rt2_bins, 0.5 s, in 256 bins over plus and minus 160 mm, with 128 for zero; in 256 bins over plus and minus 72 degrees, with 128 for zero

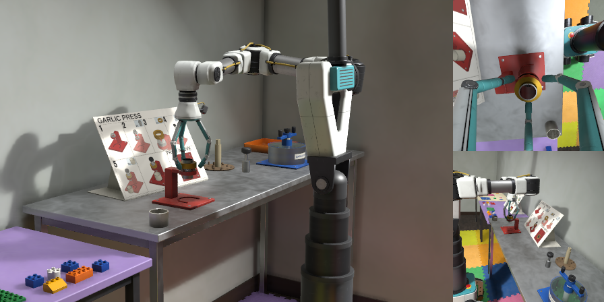R 447 110 130, 0 1 -100, -80 60 1, 65, tips 0 -39 199, 34 19 199, -34 20 200. Base. Camera -744 1829 551, 51 -84 -18, -85 -52 1

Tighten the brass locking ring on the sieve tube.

0 128 128 128 128 128 231 159 128 128 128 128 128 128 128 128 128 128 128 128
